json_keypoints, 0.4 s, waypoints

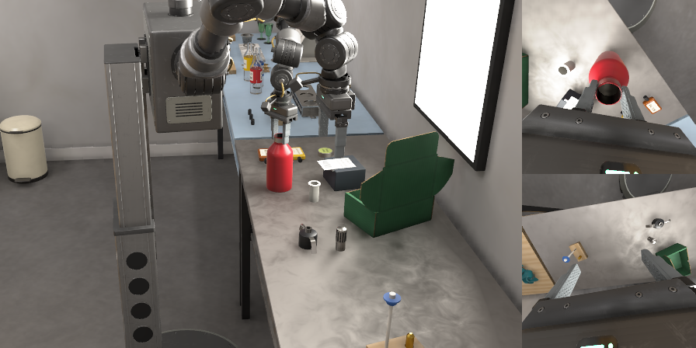R 332 -478 449, 0 0 -100, 0 100 0, 110. L 374 166 190, 0 0 -100, -48 88 0, 41. Base. Camera -110 -1783 1026, 19 88 -43, 98 -21 1
{"right": {"points": [331.7, -478.6, 568.9, 331.9, -543.4, 448.8, 331.9, -413.4, 449.0]}, "left": {"points": [374.6, 165.9, 310.1, 359.7, 193.1, 190.2, 388.9, 139.1, 190.0]}, "base": [0.0, 0.0, 0.000]}

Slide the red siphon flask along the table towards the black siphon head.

{"right": {"points": [330.7, -479.4, 568.8, 331.0, -544.2, 448.7, 331.1, -414.2, 449.0]}, "left": {"points": [380.9, 11.5, 314.8, 369.8, 32.2, 194.8, 392.1, -9.1, 194.8]}, "base": [-0.1, 0.0, 0.000]}
